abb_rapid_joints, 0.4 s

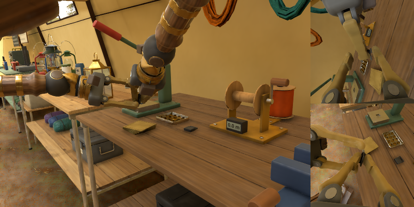R joints 127 48 26 104 50 5 -99, 589 -269 148, 66 39 -64, 31 -92 -24, 8. L joints 71 -6 99 53 117 16 -102, 586 -251 155, 32 -92 -24, -67 -3 -74, 52. Torso joints 375. Camera -98 -425 303, 96 16 -25, 15 -99 -6
T_ROB_R: MoveAbsJ [127.3,48.0,26.3,103.8,49.6,4.8,-98.9], vmax, fine, tool0;
T_ROB_R: g_MoveTo 8.4;
T_ROB_L: MoveAbsJ [70.8,-5.6,98.7,53.4,117.1,16.3,-101.5], vmax, fine, tool0;
T_ROB_L: g_MoveTo 52.2;
Set_torso [374.8];

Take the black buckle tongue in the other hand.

T_ROB_R: MoveAbsJ [127.3,48.0,26.3,103.7,49.6,4.7,-98.9], vmax, fine, tool0;
T_ROB_R: g_MoveTo 0.0;
T_ROB_L: MoveAbsJ [69.7,-8.2,100.8,49.5,117.3,17.6,-104.5], vmax, fine, tool0;
